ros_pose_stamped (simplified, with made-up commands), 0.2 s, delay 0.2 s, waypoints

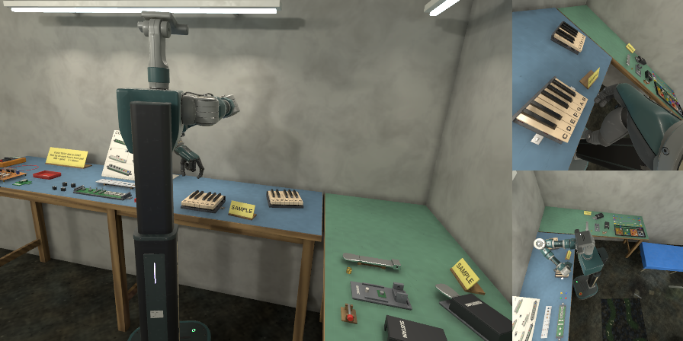R 231 -98 178, 1 0 -100, -34 -94 0, 60, tips 15 10 124, 24 85 126, 6 84 125, -10 40 66, -21 40 59. Base. Camera -1089 -217 590, 95 -13 -28, -12 -99 5
pose: {position: {x: 0.2309, y: -0.0980, z: 0.1780}, orientation: {x: 0.985, y: -0.170, z: 0.005, w: 0.002}}
gripper: {position: 0.0598}
thumb: {thumb_x: 0.0152, thumb_y: 0.0096, thumb_z: 0.1244}
index: {index_x: 0.0238, index_y: 0.0846, index_z: 0.1257}
middle: {middle_x: 0.0065, middle_y: 0.0841, middle_z: 0.1253}
ring: {ring_x: -0.0097, ring_y: 0.0404, ring_z: 0.0661}
little: {little_x: -0.0214, little_y: 0.0395, little_z: 0.0591}
base: {forward: 0.0000, left: 0.0000, turn_left: 0.000}

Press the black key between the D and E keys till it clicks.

finished: true
